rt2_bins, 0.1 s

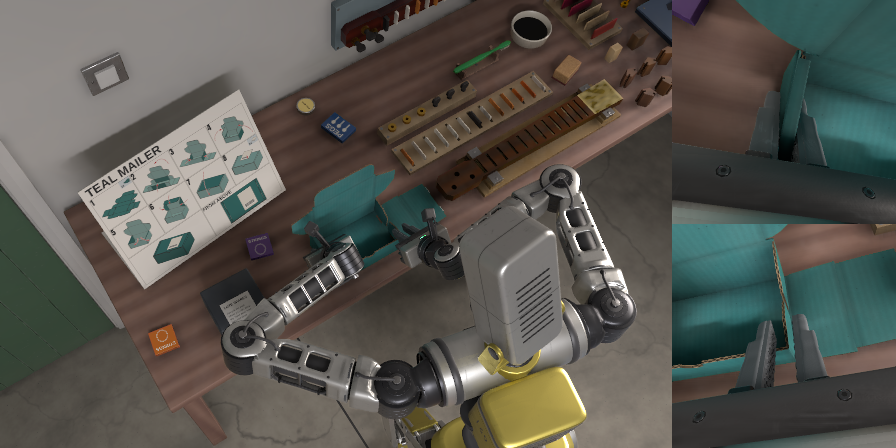R 427 41 79, 75 18 -64, 23 -97 0, 16. L 465 234 28, 55 12 -83, 22 -97 1, 9. Base. Camera -226 448 1638, 42 -15 -90, -33 -94 1

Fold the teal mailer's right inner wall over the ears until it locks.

0 132 122 132 132 135 129 217 128 128 128 124 128 128 239 128 128 128
